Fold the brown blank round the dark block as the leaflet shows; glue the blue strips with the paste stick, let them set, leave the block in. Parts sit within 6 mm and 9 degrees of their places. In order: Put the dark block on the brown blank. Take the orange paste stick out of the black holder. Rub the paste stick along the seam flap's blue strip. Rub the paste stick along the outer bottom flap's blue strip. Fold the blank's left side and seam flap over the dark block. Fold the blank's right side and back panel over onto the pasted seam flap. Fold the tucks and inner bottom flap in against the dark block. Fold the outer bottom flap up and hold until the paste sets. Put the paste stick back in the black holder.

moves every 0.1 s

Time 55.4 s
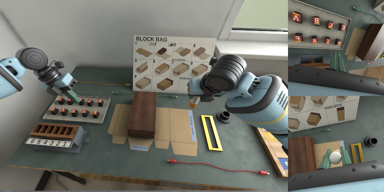C549 R546602340501591542600500498027e603585278 L425608341534594497594466490000e371558274 E500549

R446497501500495500500e468492526
R447497501500495500500e467491525
R446498501500495501500e463496521
R446498500500495501500
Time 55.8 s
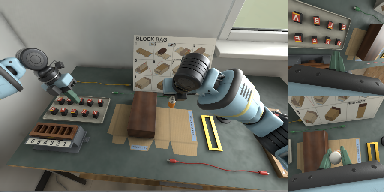C549 R523602340498591542600500505027e588583289 L425608341534594497594466490000e371558274 E500549

R446497501500495500500
R446498501500495500500
R446498501501495501500
R446499502501496502500
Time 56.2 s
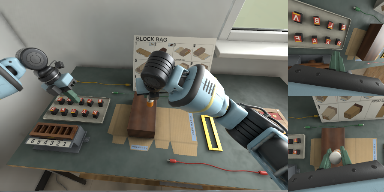C549 R500601341495591542599500512027e569582294 L425608341534594497594466490000e371558274 E500549

R446500503500497503500e458492507
R445502505500498504500
R446503507501498504500
R447506507501499505500
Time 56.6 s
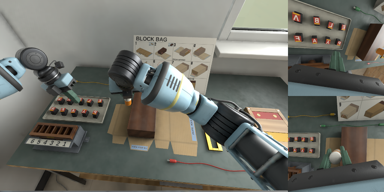C549 R476601343489590542599504516027e550578296 L425608341534594497594466490000e371558274 E500549

R450511507501500506500
R459520506501500505500
R470528505501500504500
R481531503501500504500
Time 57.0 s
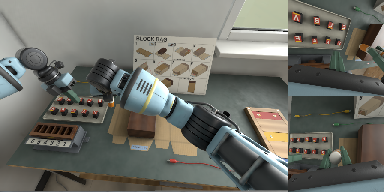C549 R458609345484589543598510516027e536578293 L425608341534594497594466490000e371558274 E500549

R489530502e495509493
R494524501500500502500e498506496
R496516500
R498508500
